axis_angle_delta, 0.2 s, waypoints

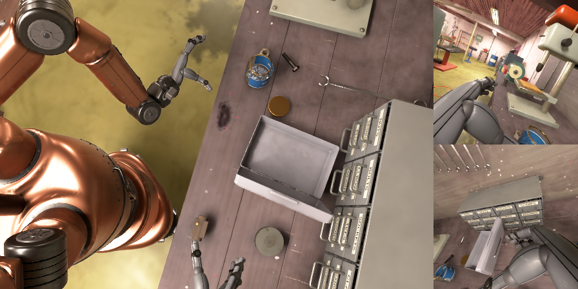R 341 -362 383, 63 64 -44, 48 -77 -42, 81, tips 13 -10 103, 18 89 104, 3 90 105, -11 90 102. L 590 32 185, 88 -43 -22, -46 -88 -11, 81, tips 13 31 89, 18 -111 90, 3 -110 91, -11 -111 88. Camera 389 -297 1015, 10 16 -98, 82 -57 -1

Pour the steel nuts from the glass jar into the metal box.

right position: 0.0 0.0 0.0
left position: 1.9 -1.3 -4.7; rotation: -0.84 -0.07 0.54 4.6; thumb: 0.0 0.0 0.0; index: 0.0 0.0 0.0; middle: 0.0 0.0 0.0; ring: 0.0 0.1 0.0
